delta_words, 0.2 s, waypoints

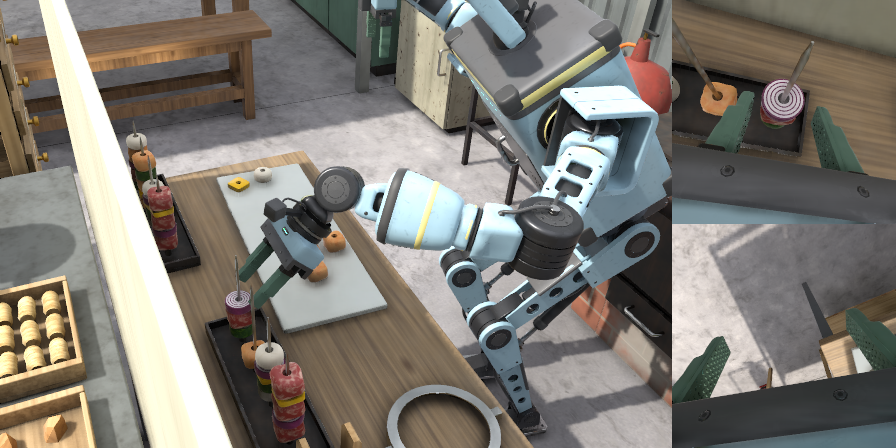R 108 612 1542, 0 100 0, 20 0 -98, 110. L -117 733 830, -65 70 -28, -41 -1 91, 56. Base. Camera 848, 1 59 81, 100 -2 0

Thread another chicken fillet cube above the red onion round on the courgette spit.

R right 0 L right 75 up 6 away 101 tipaway 0 close 7 B500500501
